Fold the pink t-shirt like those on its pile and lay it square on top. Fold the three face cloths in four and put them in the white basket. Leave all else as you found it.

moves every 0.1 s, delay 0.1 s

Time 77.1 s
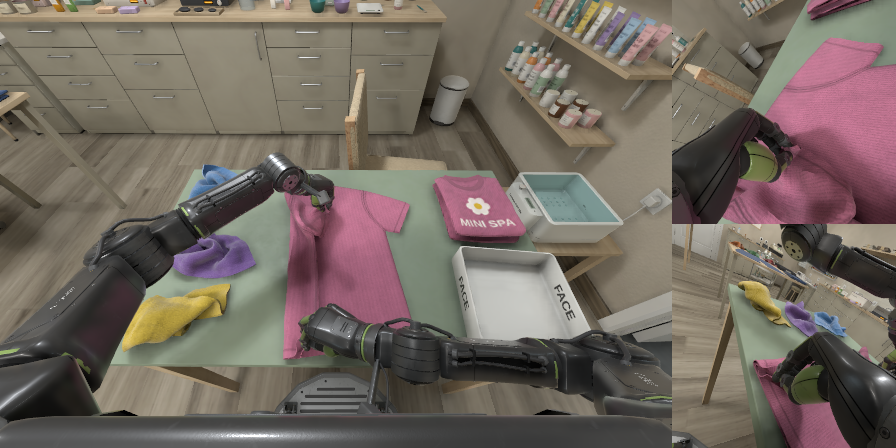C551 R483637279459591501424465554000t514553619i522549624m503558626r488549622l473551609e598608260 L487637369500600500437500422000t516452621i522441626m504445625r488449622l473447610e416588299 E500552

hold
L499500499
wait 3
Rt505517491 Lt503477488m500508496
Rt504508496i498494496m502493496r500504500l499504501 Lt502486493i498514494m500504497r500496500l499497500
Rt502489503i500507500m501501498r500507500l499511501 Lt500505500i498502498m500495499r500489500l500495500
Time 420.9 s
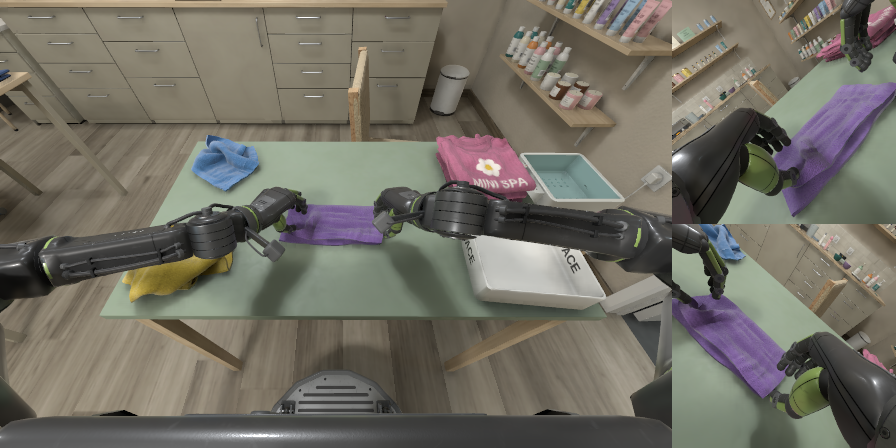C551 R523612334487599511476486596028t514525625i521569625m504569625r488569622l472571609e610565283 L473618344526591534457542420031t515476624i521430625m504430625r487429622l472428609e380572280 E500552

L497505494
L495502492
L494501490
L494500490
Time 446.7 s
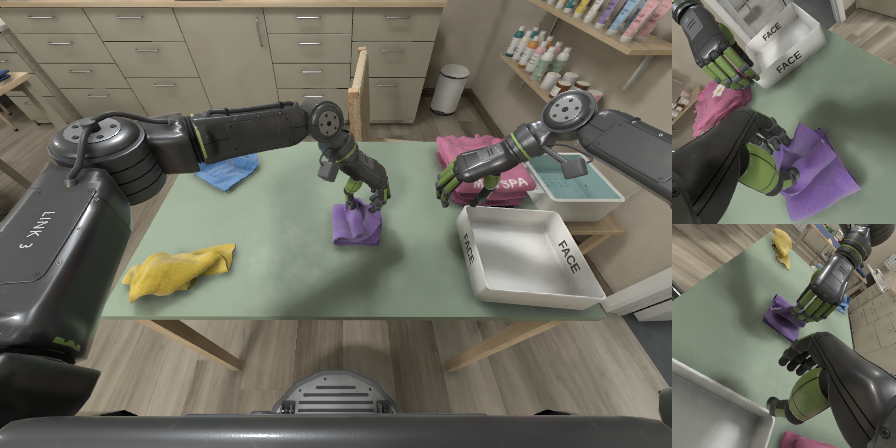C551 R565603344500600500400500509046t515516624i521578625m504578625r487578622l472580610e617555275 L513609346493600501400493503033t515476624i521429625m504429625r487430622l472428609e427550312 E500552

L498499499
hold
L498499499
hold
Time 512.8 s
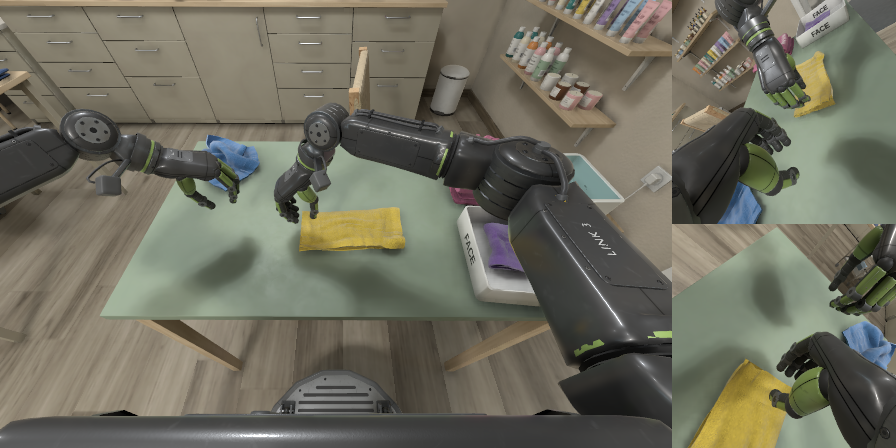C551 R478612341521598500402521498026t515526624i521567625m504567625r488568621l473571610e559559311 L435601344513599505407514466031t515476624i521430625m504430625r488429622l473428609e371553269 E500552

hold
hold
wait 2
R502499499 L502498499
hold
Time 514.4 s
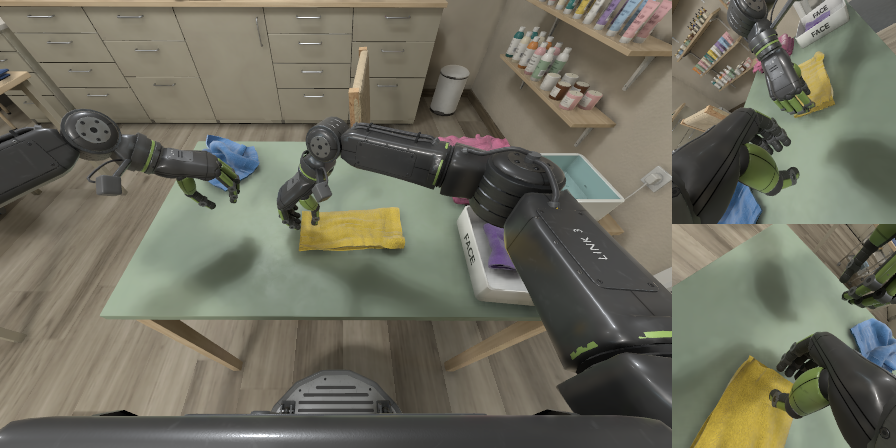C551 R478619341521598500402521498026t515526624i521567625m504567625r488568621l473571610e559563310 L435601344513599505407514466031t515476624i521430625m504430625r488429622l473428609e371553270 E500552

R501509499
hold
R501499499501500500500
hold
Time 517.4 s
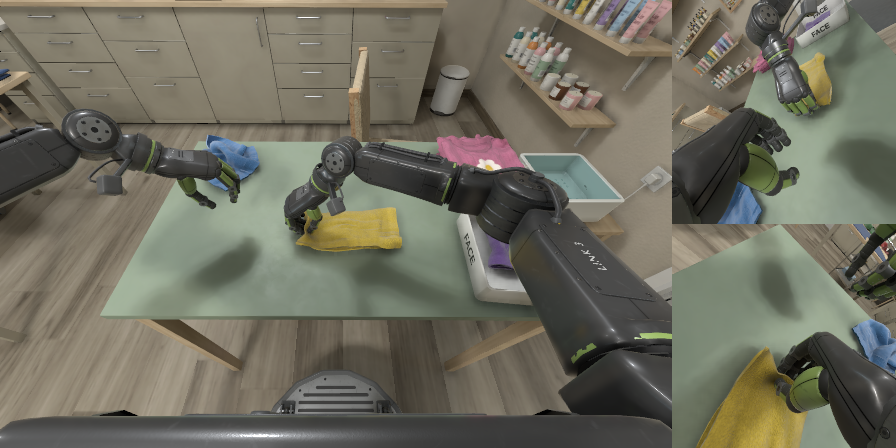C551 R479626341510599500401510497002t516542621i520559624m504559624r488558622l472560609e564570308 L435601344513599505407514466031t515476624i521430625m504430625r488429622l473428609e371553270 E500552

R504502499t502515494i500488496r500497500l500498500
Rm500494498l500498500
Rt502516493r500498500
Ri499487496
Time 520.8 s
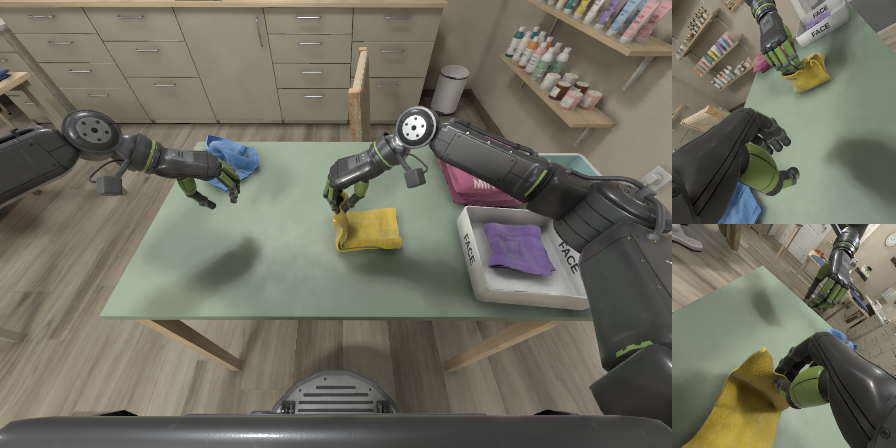C551 R501605342487599500401487498000t516543622i521558626m504556625r488551622l473553609e590568299 L435601344513599505407514466031t515476624i521430625m504430625r488429622l473428609e370553270 E500552

R527503500499500509500
R526507500499500508500
R525510500500500507500
R524511500500500506500
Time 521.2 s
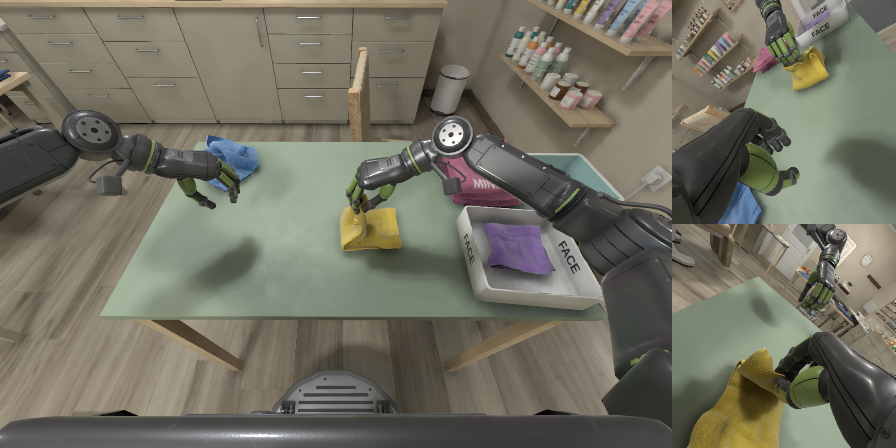C551 R513607342474596499404474498000t516543622i521558626m504556625r488551622l473553609e599574291 L435601344513599505407514466031t515476624i521430625m504430625r488429622l473428609e370553270 E500552

R522513500500499506500e510507488
R520513500500499505500
R515511500499500503500
R510507500499500502500
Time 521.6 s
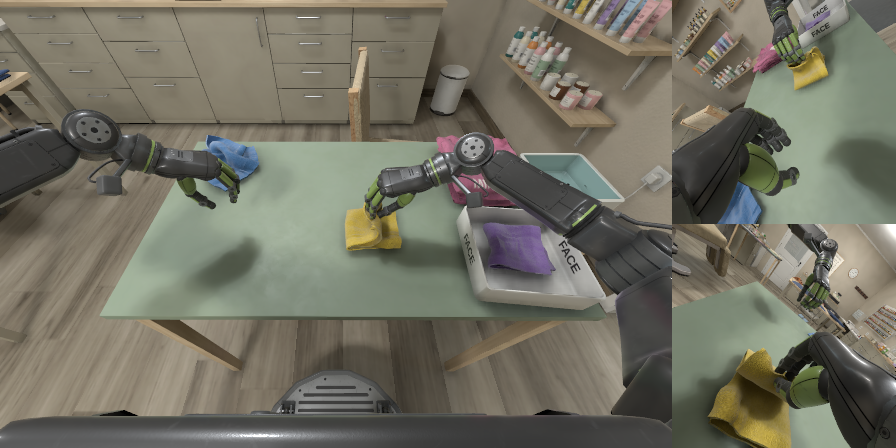C551 R522612343465594499406465497000t516544622i521558626m504556625r488551622l473553609e603577285 L434601344513599505407514466031t515476624i521430625m504430625r488429622l473428609e370553270 E500552

R505504499500500501500
hold
hold
hold
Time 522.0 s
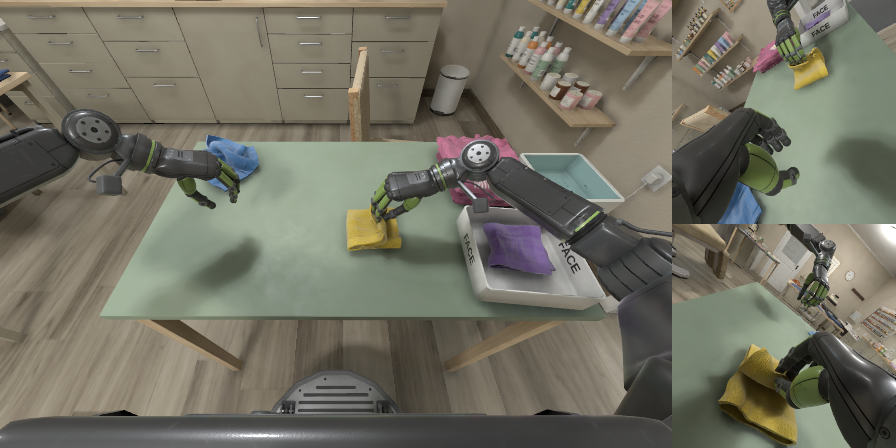C551 R524615343463593499407463497000t516544622i521558626m504556625r488551622l473553609e604579284 L435601344513599505407514466031t515476624i521430625m504430625r488429622l473428609e370553270 E500552

hold
hold
hold
R499499499
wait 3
R506503499500500501500
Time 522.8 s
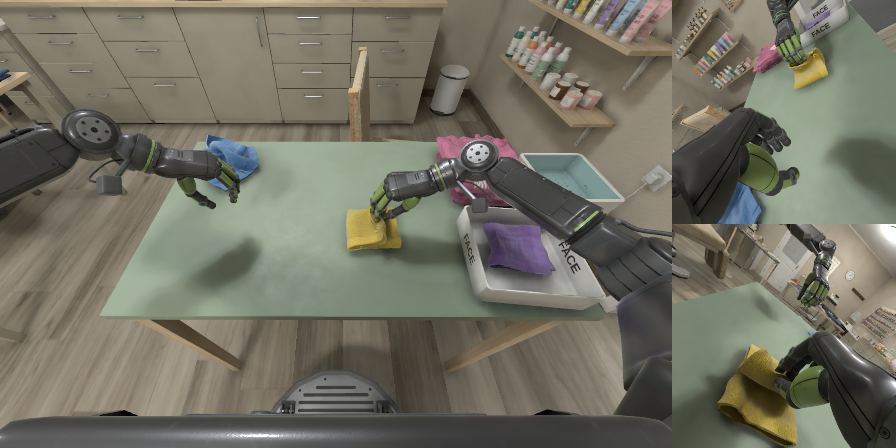C551 R524615343463593499407463497000t516544622i521558626m504556625r488551622l473553609e604579284 L435601344513599505407514466031t515476624i521430625m504430625r488429622l473428609e370553270 E500552

R511508499
R514511500
R513510500
R508506499
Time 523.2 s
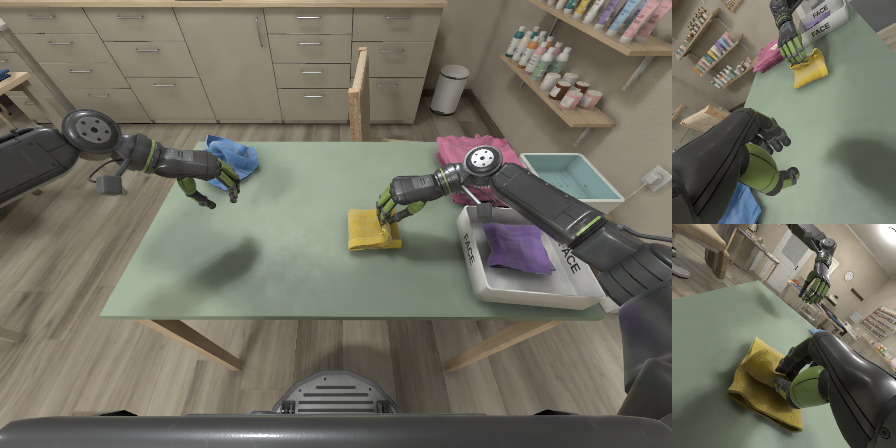C551 R528618343462593499407462497000t516544622i521558626m504556625r488551622l473553609e605580282 L435601344513599505407514466031t515476624i521430625m504430625r488429622l473428609e370553270 E500552

hold
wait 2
Rt501515493i499486495m500495497r500501500l500501500
Rt500503498i499495498m500501499r500507500l499506500
Rt499489501i500505499m500508500r500513500l499513500
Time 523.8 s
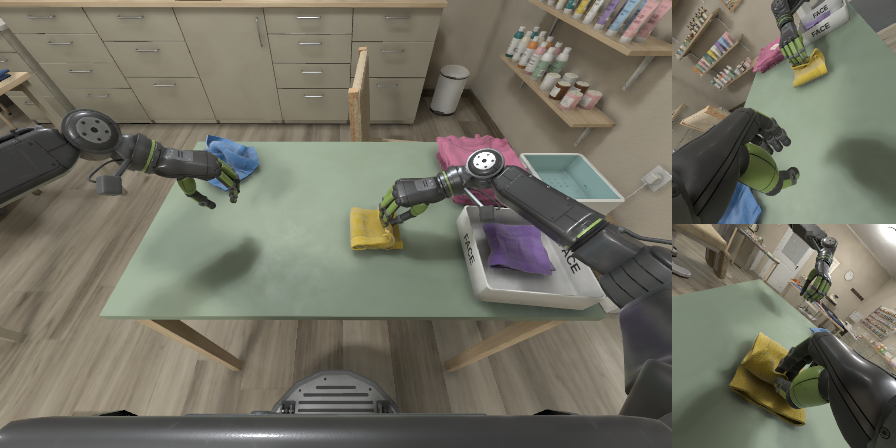C551 R529619343462593499407462497000t516544622i521558626m504556625r488551622l473553609e605580282 L435601344513599505407514466031t515476624i521430625m504430625r488429622l473428609e370553270 E500552

Rt499484502i500508499m500511500r500510500l500513500
Rt499483503i500509500m500510501r500508500l501510500
Rt499490502i500506501m500505501r500506500l501506500
Rt500497500i500502500m500501500l500503500
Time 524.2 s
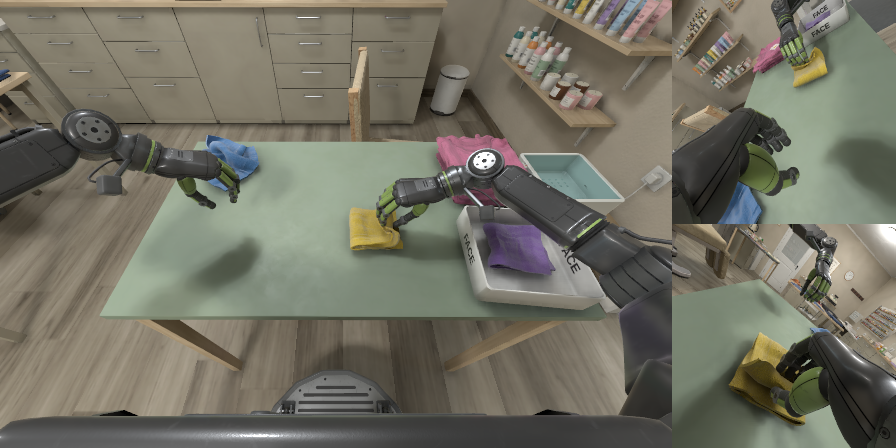C551 R529619343463593499407463497024t515528624i521567625m504567625r488564622l472567609e605580282 L435601344513599505407514466031t515476624i521430625m504430625r488429622l473428609e370553270 E500552

Ri500499500
Rt500501500
R500499499
R499499499
hold
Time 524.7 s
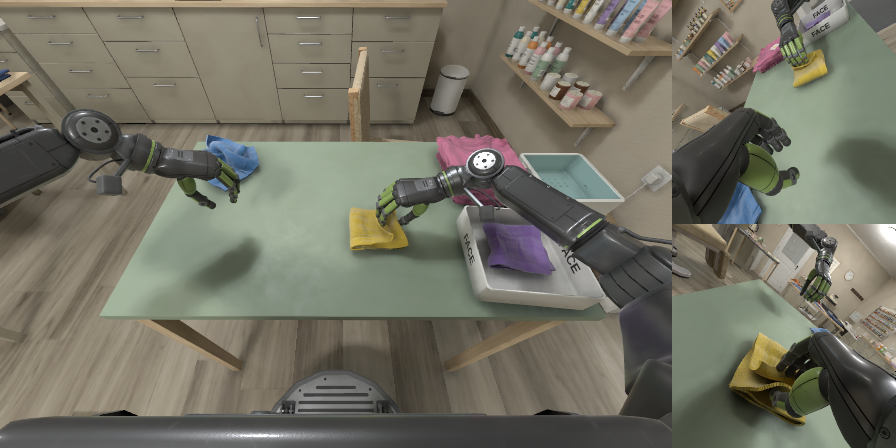C551 R529619343463593499407462497024t515527625i521567625m504567625r488568622l472570609e605580282 L435601344513599505407514466031t515476624i521430625m504430625r488429622l473428609e370553270 E500552

R499498499
hold
hold
R499499499
hold
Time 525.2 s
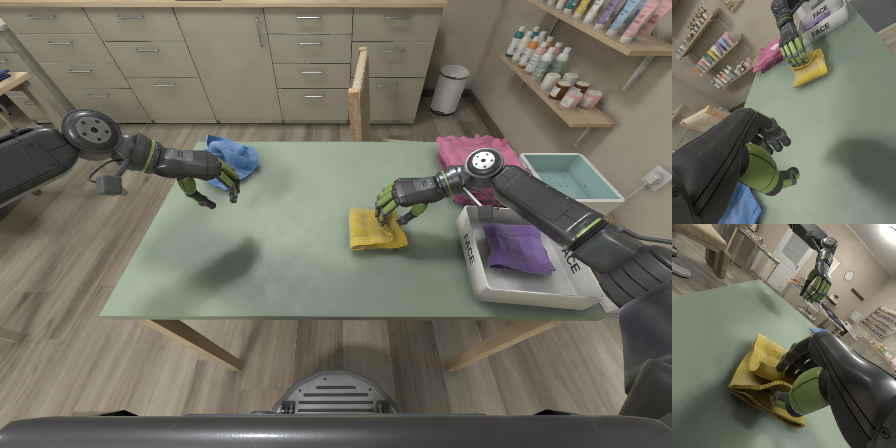C551 R529619343463593499407462497024t515527625i521567625m504567625r488568622l472570609e605580282 L435601344513599505407514466031t515476624i521430625m504430625r488429622l473428609e370553270 E500552

hold
hold
R501490499500501498500t500498500i500502500m500502500r500502500l500502500
R501482499500502496500t500496500i500504500m500504500r500503500l500503500
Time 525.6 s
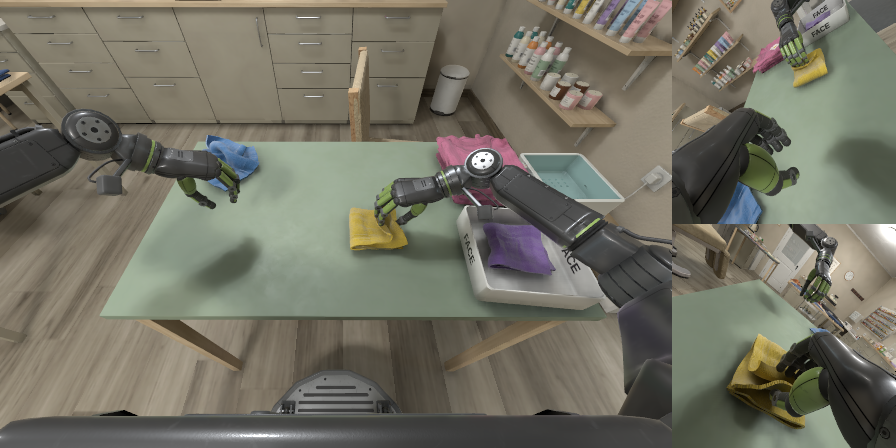C551 R528619343463593499407462497024t515527625i521567625m504567625r488568622l472570609e605580282 L435601344513599505407514466031t515476624i521430625m504430625r488429622l473428609e370553270 E500552

R502479498501503494500
R503482497500503493500t500497500i500503500m500503500r500503500l500503500
R504484497500503492500
R504486497500504492500t500498500i500502500m500501500r500502500
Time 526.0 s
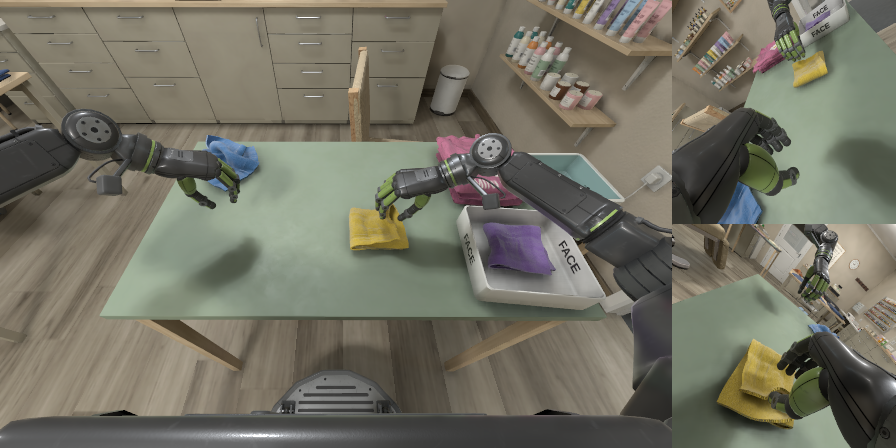C551 R529613342469595500405469500031t515523625i521570625m504570625r488570622l472572609e607575282 L435601344513599505407514466031t515476624i521430625m504430625r488429622l473428609e370553270 E500552

R505490497500504493500i500501500m500501500
R505493497500503494500
R503496497
hold
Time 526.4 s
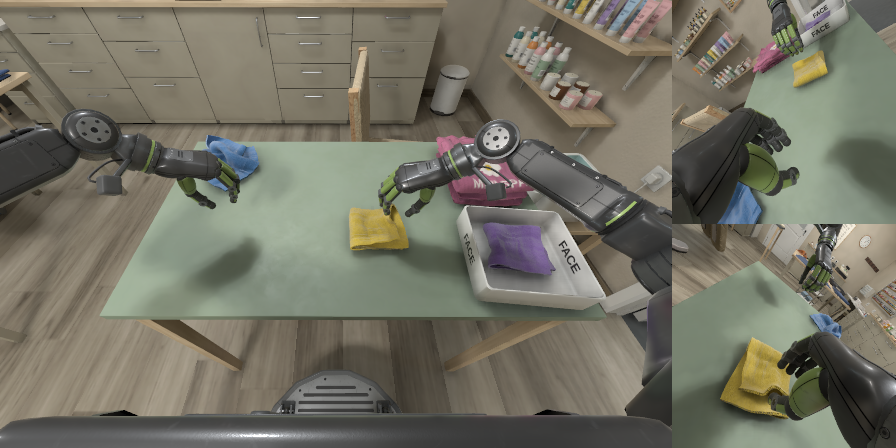C551 R532608342480598501402480506035t515522625i521572625m504572625r488573622l472574609e609571282 L435601344513599505407514466031t515476624i521430625m504430625r488429622l473428609e370553270 E500552

hold
R501499499500500500500
hold
R500499498500503500500
R498499497500506500500e505495496
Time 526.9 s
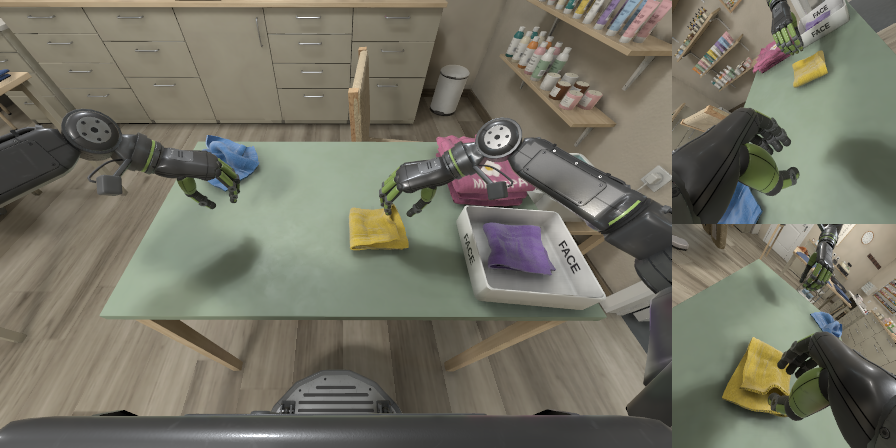C551 R532607341482598501402482507035t515521625i521572625m504572625r488573622l472574609e609570282 L435601344513599505407514466031t515476624i521430625m504430625r488429622l473428609e370553270 E500552

R497499495500510500500
R498499494500514501500
R497499493501516501500
R496499493501518501500
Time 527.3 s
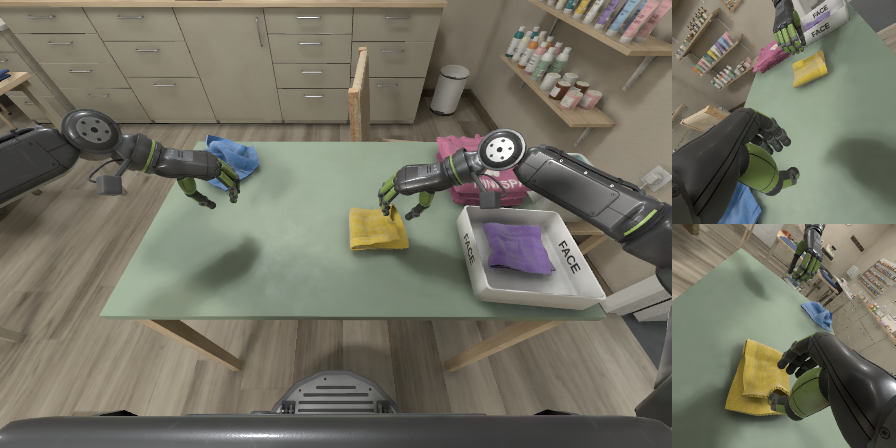C551 R531608340482598504405482524035t515521625i521572625m504572625r488573622l472574609e612568279 L435601344513599505407514466031t515476624i521430625m504430625r488429622l473428609e370553270 E500552

R496499493500519501500
R496499493500520501500
R496499493501519500500
R496499493500519500500
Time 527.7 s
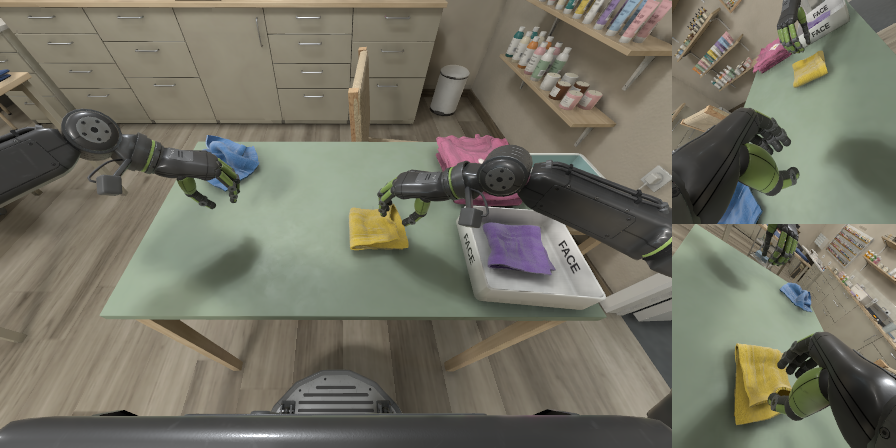C551 R529608337484598510416481550035t515521625i521572625m504572625r488573622l472574609e616567274 L434601344513599505407514466031t515476624i521430625m504430625r488429622l473428609e370553270 E500552

R496499493500519501500
R496500494501519501500
R496500494501520501500
R496500495501520501500
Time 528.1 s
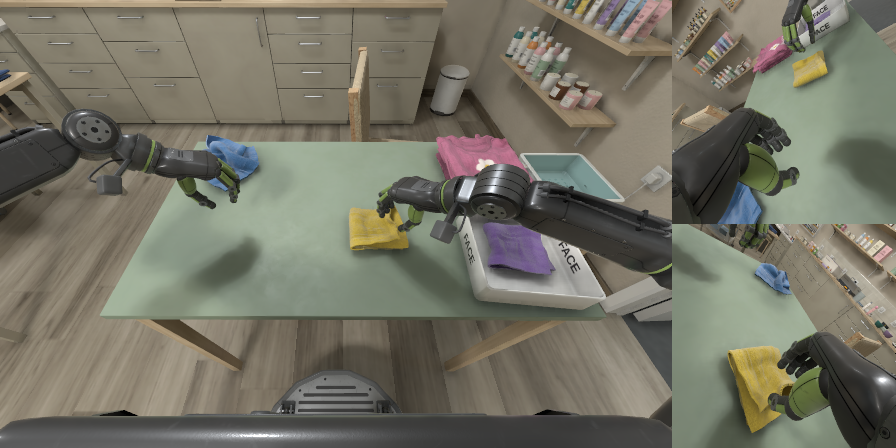C551 R527608335486598514431480569035t515521625i521572625m504572625r488573622l472574609e617568272 L435601344513599505407514466031t515476624i521430625m504430625r488429622l473428609e370553270 E500552

R496501495501519500500
R496502495501519500500
R496502495502519500500
R496503495502519500500
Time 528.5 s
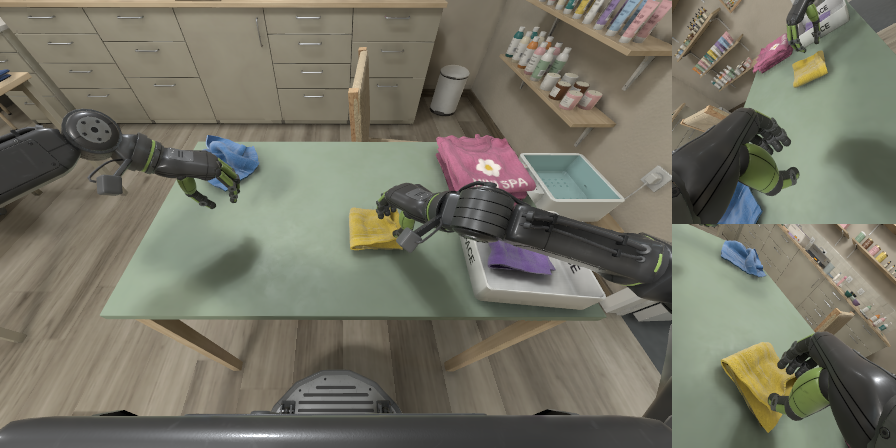C551 R526609333491598520457478588035t515521625i521572625m504572625r488573622l472574609e614573275 L435601344513599505407514466031t515476624i521430625m504430625r488429622l473428609e370553270 E500552

R496504495502519501500e484515513
R497504495502519501500e480513515
R497504496501518500500e479515515
R497504496501515500500
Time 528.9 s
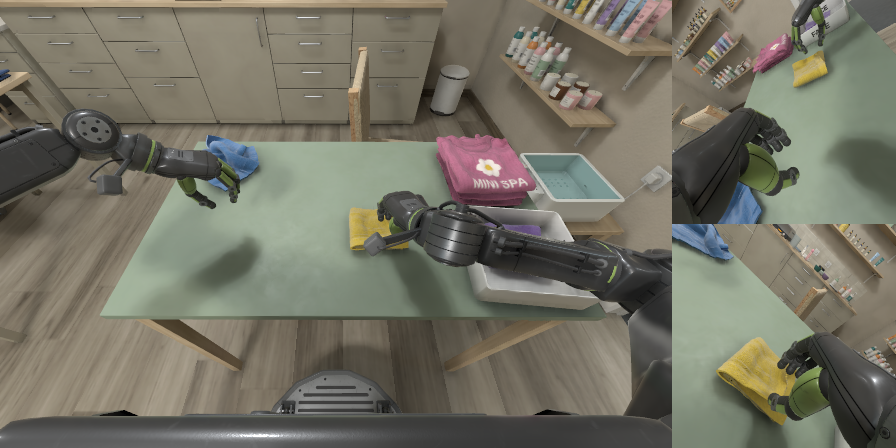C551 R524610332495597524481475595035t515521625i521572625m504572625r488573622l472574609e607580280 L435601344513599505407514466031t515476624i521430625m504430625r488429622l473428609e370553270 E500552

R498503497501511500500
R499502497500508500500
R500500498500504499500
hold
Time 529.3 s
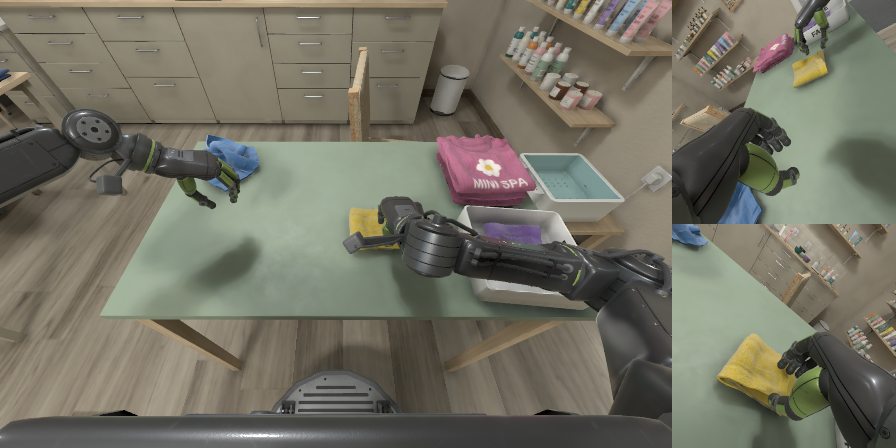C551 R523612331500597525499475597035t515521625i521572625m504572625r488573622l472574609e600585284 L435601344513599505407514466031t515476624i521430625m504430625r488429622l473428609e370553270 E500552

R501499499500500500500
hold
R501501499
R500507500
R500514501
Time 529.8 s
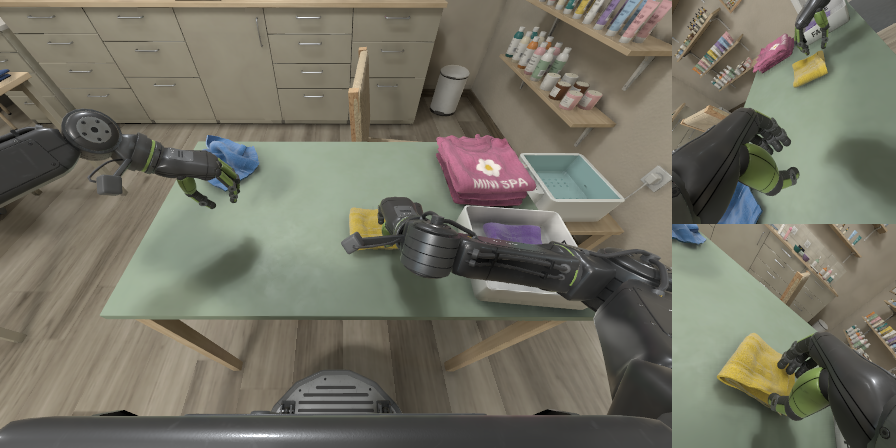C551 R523613331500597526499474597035t515521625i521572625m504572625r488573622l472574609e600585284 L435601344513599505407514466031t515476624i521430625m504430625r488429622l473428609e370553270 E500552

R500517501
R501518500
R501518500
R500516500
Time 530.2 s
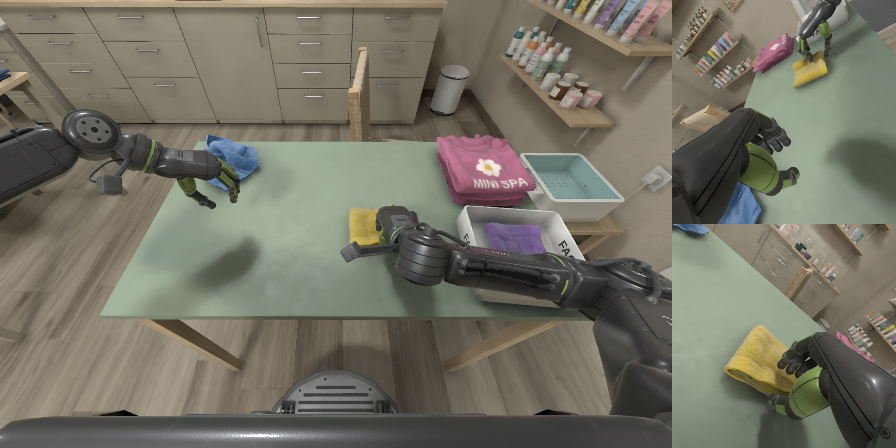C551 R523620331500597525499475597035t515521625i521572625m504572625r488573622l472574609e600588282 L435601344513599505407514466031t515476624i521430625m504430625r488429622l473428609e370553270 E500552

R500509500
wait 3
R501500499
R501501499
hold
R501502500
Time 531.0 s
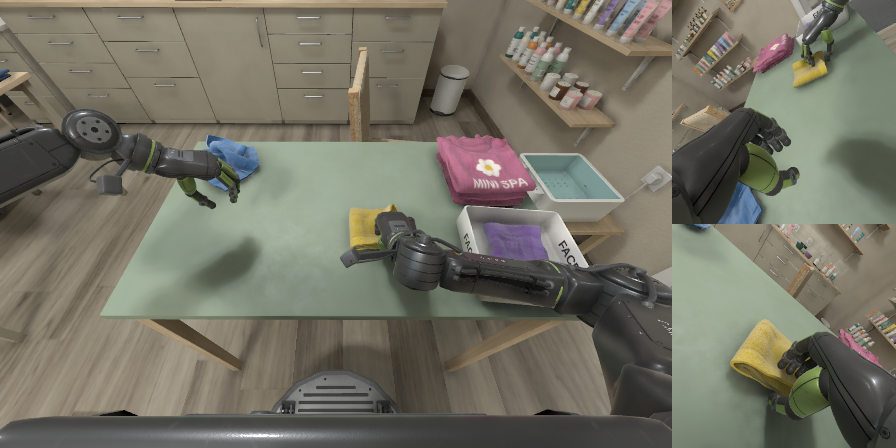C551 R523624332500597526499474597035t515522625i521572625m504572625r488573622l472574609e600590281 L435601344513599505407514466031t515476624i521430625m504430625r488429622l473428609e370553270 E500552

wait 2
Rt501500500m500500501
L501499499
hold
Ri499500500m501501500
hold
Rt501504500i500499500m500498500r500493500l500494500
Rt501510498i500495499m500496499
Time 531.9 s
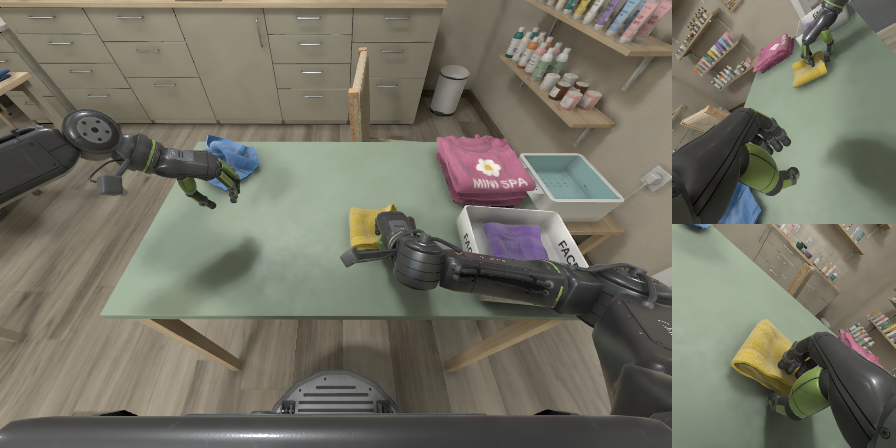C551 R523624332500597526499474597035t515521624i520572625m505572625r488573622l472574609e600590281 L435601344513599505407514466031t515476624i521430625m504430625r488429622l473428609e370553270 E500552

R500501501t501516496i500492498m500495498
Rt502524493i500486497m500492498r500496500l501497500
R501501500t502522492i500487497m500492498
R501501500i500489497r500498500l500498500
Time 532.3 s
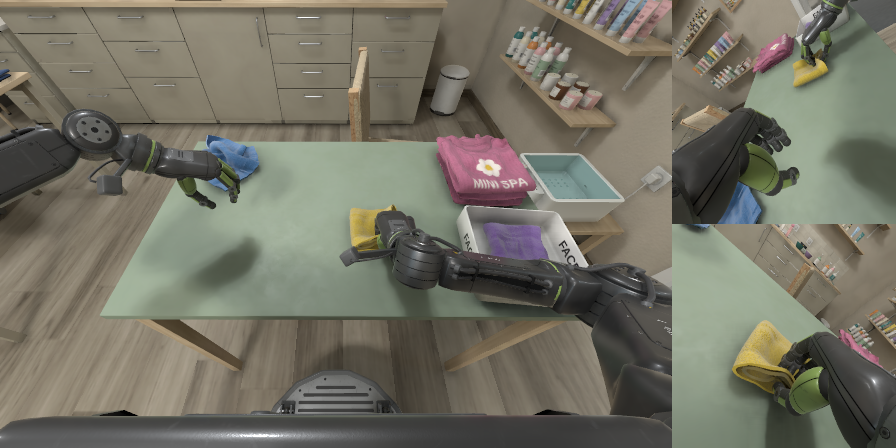C551 R523624332500597526499474597015t516536621i521566624m504567624r487566622l472568609e599590281 L435601344513599505407514466031t515476624i521430625m504430625r488429622l473428609e370553270 E500552

R501501500t502512496i499489497m500494499r500497500l500497500
R500502500m500494499r500497500l500497500
R500502500t502512496i499488497m500493499r500497500l500496500
R501502500t502513495i500487497m500493498r500496500l500497500
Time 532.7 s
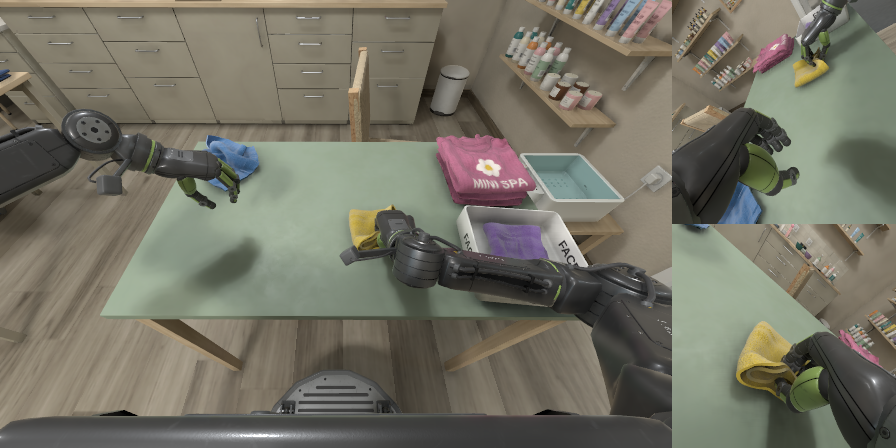C551 R523624333500597526499474597005t516543620i521563624m504564624r487563622l472565609e599590281 L435601344513599505407514466031t515476624i521430625m504430625r488429622l473428609e370553270 E500552

R501502501m500493498l500497500
R501502501t502514494i500487496m500492498r500497500
Rt502515494i499487496r500497500l500498500
R501502500i499487496l500498500
R501502500t503516493i499486495m501493497
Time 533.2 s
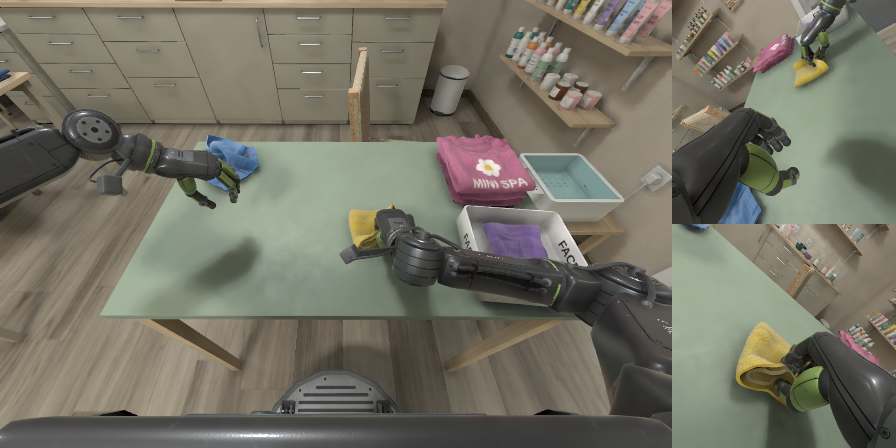C551 R523624334500597526499474597004t515542621i521561625m504561625r487559622l472561609e599590281 L435601344513599505407514466031t515476624i521430625m504430625r488429622l473428609e370553270 E500552

R501502500t503517493m501492497r500498499l500498500
hold
Ri500486495
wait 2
R501494501r500498500
R501488502
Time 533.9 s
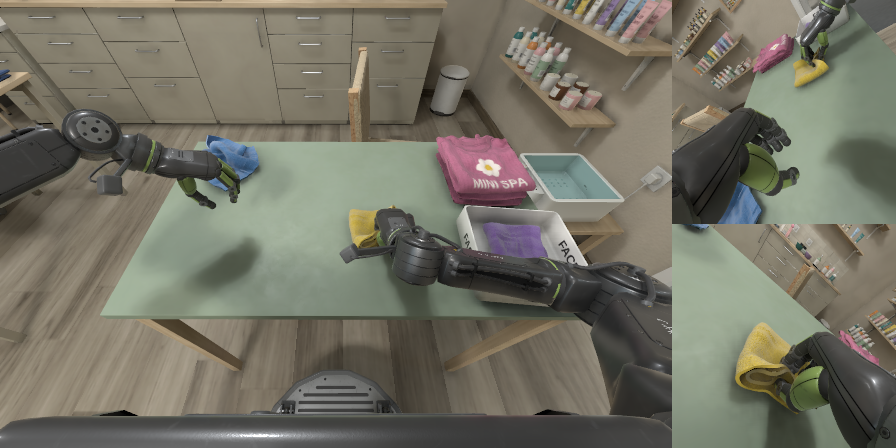C551 R523624334500597526499474597003t515542621i521561625m504561625r487557622l472558609e599590281 L435601344513599505407514466031t515476624i521430625m504430625r488429622l473428609e370553270 E500552

R501485503t502517492i499485495m500492497
R501483503l500499500
R501482502
R500483501t503518492m500492497
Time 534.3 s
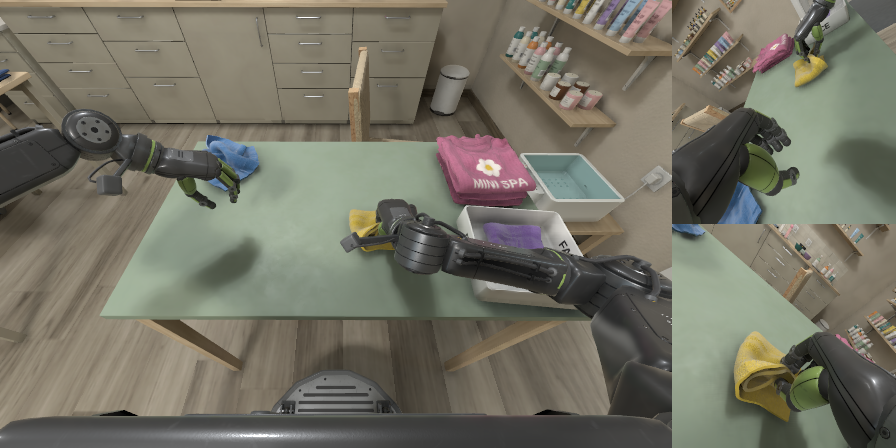C551 R523617335500597525499475597003t515542621i521561625m504560625r487555622l472558609e599588283 L435601344513599505407514466031t515476624i521430625m504430625r488429622l473428609e370553270 E500552

R500489501
Ri500484495m500491497r500499500
Rl500499500
Rt503519492
Ri498484494m501491496r500499500l500498500
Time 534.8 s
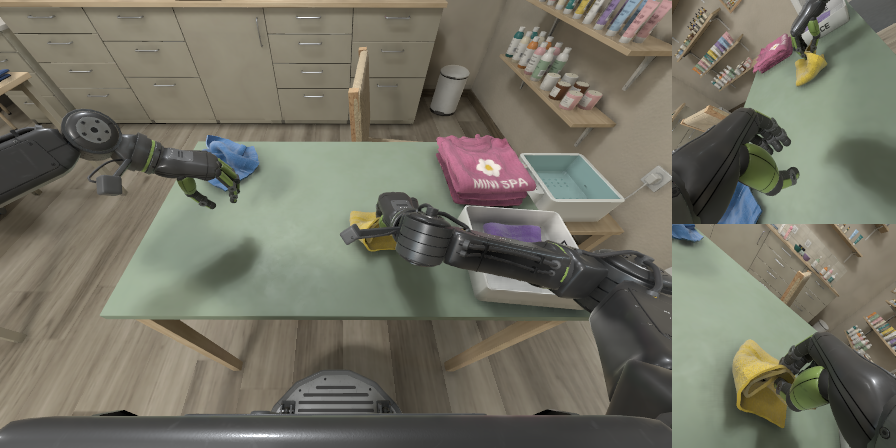C551 R523614336500597525499475597002t516542621i522561626m504560625r487555622l472557609e599587284 L435601344513599505407514466031t515476624i521430625m504430625r488429622l473428609e370553270 E500552

Rt502520491r500498500
R501506497t502520491i498483494
R501514495
R501519495501500501500e503506493
R501519495m500490496
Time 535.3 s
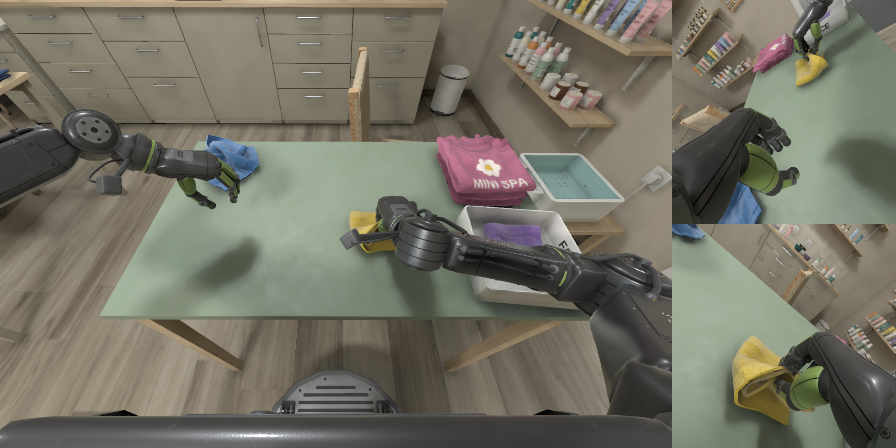C551 R523617335500597525499475597002t516542622i521561626m504559626r487553622l472555609e599588283 L435601344513599505407514466031t515476624i521430625m504430625r488429622l473428609e370553270 E500552

R501512496i499483493
R501505498
Rt503521490l500499500
hold
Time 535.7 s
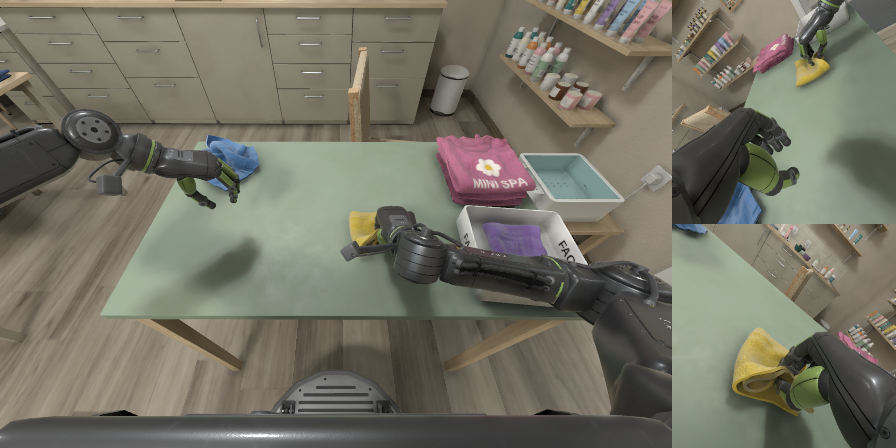C551 R523622334499596527499473596002t516542622i522560626m503559626r487553622l472555609e599590282 L435601344513599505407514466031t515476624i521430625m504430625r488429622l473428609e370553270 E500552

R501499499500500500500
hold
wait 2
R501499499
hold
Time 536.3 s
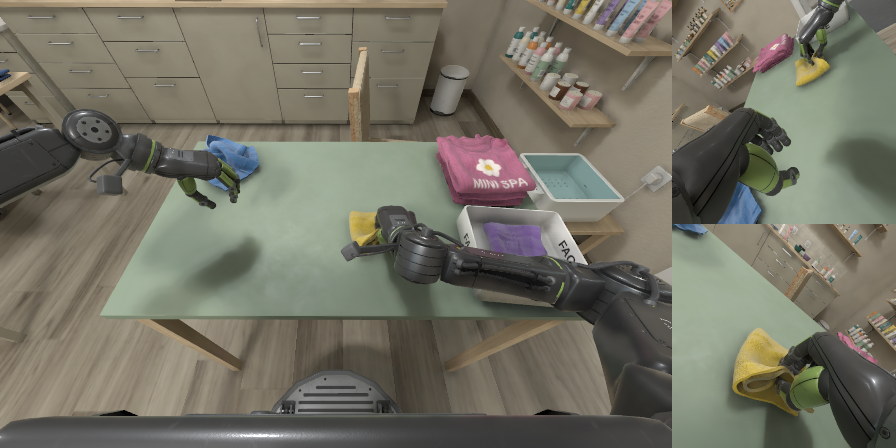C551 R523622334499596527499473596002t516542622i522560626m503559626r487553622l472554609e600590281 L435601344513599505407514466031t515476624i521430625m504430625r488429622l473428609e370553270 E500552

hold
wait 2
R500501499t502518492i499485494m501492496r500501500l500501500
R500503500t501505498i499494497m501499498r500507501l499507500
R500503500499500500500t500488501i499506499m501508499r500511500l500515500
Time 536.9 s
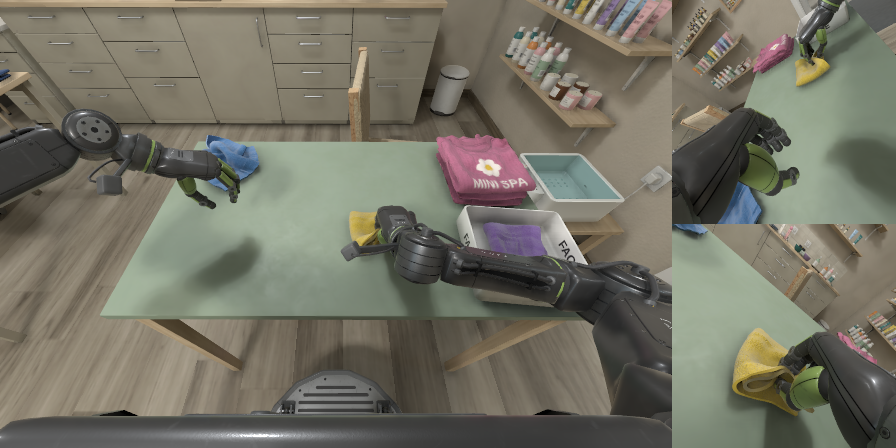C551 R523622334499596527499473596002t516542622i522560626m503559626r487553622l472554609e600590281 L435601344513599505407514466031t515476624i521430625m504430625r488429622l473428609e370553270 E500552

Rt499480503i499510500m501512500r500514500
Rt499478503i499510500m501512500l501512500
Rm500507500r500509500l501507500
R501499499t500496500i500502500m500502500
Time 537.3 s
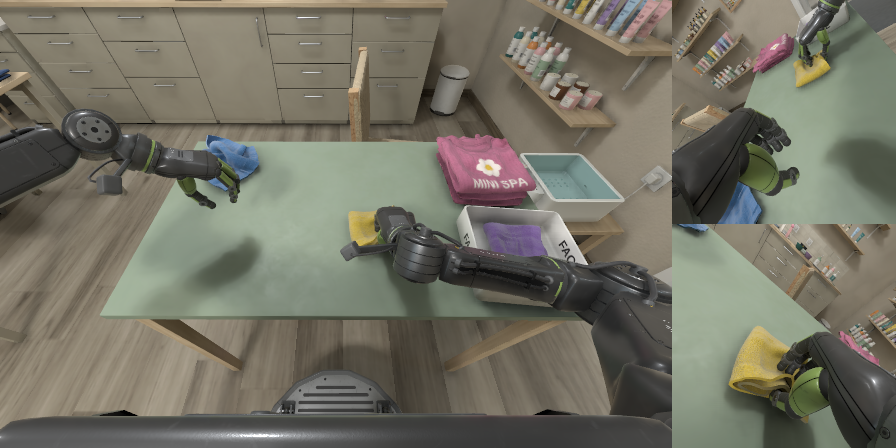C551 R523623334499597526499474597032t515523625i521570625m504571625r487567622l472570609e599590281 L435601344513599505407514466031t515476624i521430625m504430625r488429622l473428609e370553270 E500552

Rt500501500
hold
R501500498
R501500496
R501500495
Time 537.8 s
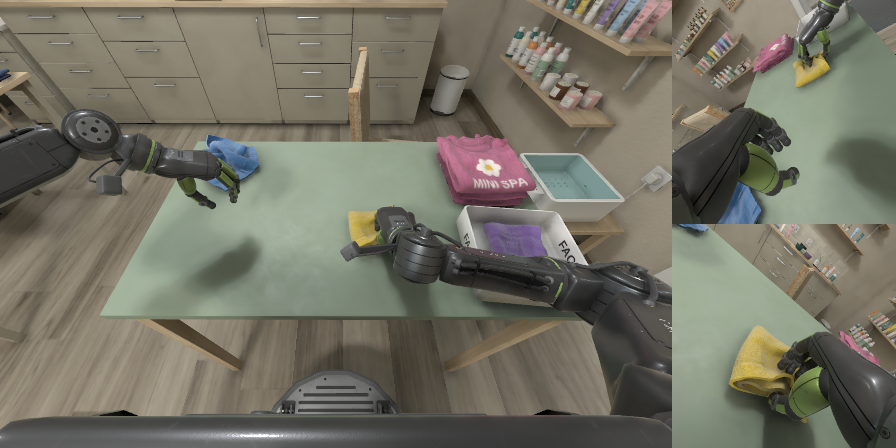C551 R523623334499597526499474597034t515522625i521571625m504571625r487571622l473573610e599590281 L435601344513599505407514466031t515476624i521430625m504430625r488429622l473428609e370553270 E500552

R501500496
R500500496
R500500496
R500500496
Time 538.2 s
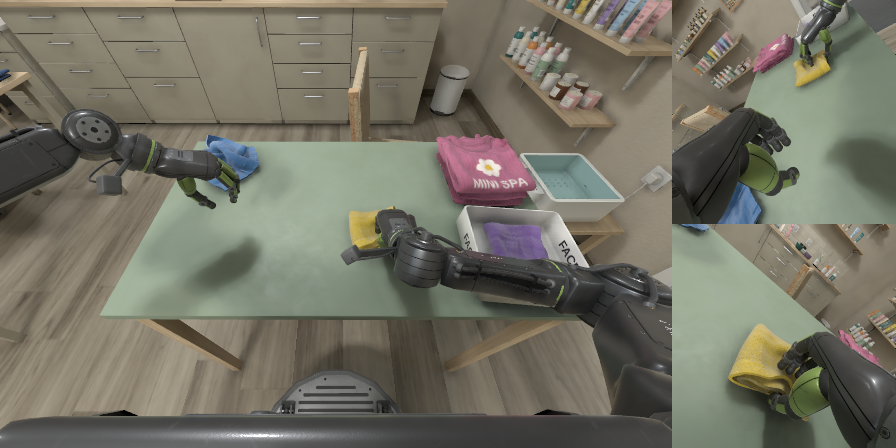C551 R523623332499597526499474597034t515522625i521571625m504571625r487572622l473573610e600590281 L435601344513599505407514466031t515476624i521430625m504430625r488429622l473428609e370553270 E500552

R501500496
R501500496m500499500
R501500497
R501500498
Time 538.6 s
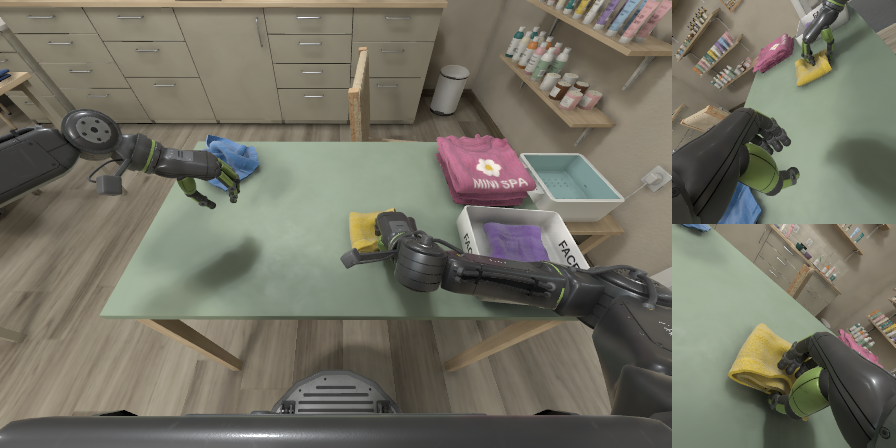C551 R523623331499597526499474597034t515522625i521571625m504571625r487572622l473573610e600591280 L435601344513599505407514466031t515476624i521430625m504430625r488429622l473428609e370553270 E500552

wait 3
Ri501499500
R502500499m499499500
hold
hold
